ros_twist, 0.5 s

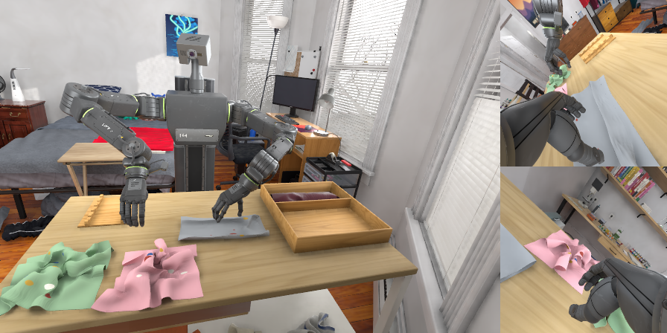R 613 -187 69, 9 0 -100, 100 0 9, 32, tips 13 17 105, 18 62 105, 3 62 105, -11 62 103, -23 64 92. L 596 70 52, 0 -2 -100, -11 99 -2, 64, tips 13 -1 104, 18 -78 105, 3 -77 105, -11 -78 102, -23 -79 90. Base. Camera 1273 -71 499, -89 26 -37, 25 96 8

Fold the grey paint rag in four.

right_twist: {linear: {x: 0.019, y: -0.027, z: 0.004}, angular: {x: 0.00, y: 0.01, z: 0.00}}
right_gripper: {position: 0.033}
right_thumb: {thumb_x: 0.000, thumb_y: 0.000, thumb_z: 0.000}
right_index: {index_x: 0.000, index_y: 0.000, index_z: 0.000}
right_middle: {middle_x: 0.000, middle_y: 0.000, middle_z: 0.000}
right_ring: {ring_x: 0.000, ring_y: 0.000, ring_z: 0.000}
right_little: {little_x: 0.000, little_y: 0.000, little_z: 0.000}
left_twist: {linear: {x: 0.003, y: -0.011, z: -0.025}, angular: {x: 0.02, y: 0.00, z: -0.22}}
left_gripper: {position: 0.064}
left_thumb: {thumb_x: 0.000, thumb_y: 0.000, thumb_z: 0.000}
left_index: {index_x: 0.000, index_y: 0.000, index_z: 0.000}
left_middle: {middle_x: 0.000, middle_y: 0.000, middle_z: 0.000}
left_ring: {ring_x: 0.000, ring_y: 0.000, ring_z: 0.000}
left_little: {little_x: 0.000, little_y: 0.000, little_z: 0.000}
cmd_vel: {linear: {x: 0.000, y: 0.000}, angular: {z: 0.000}}
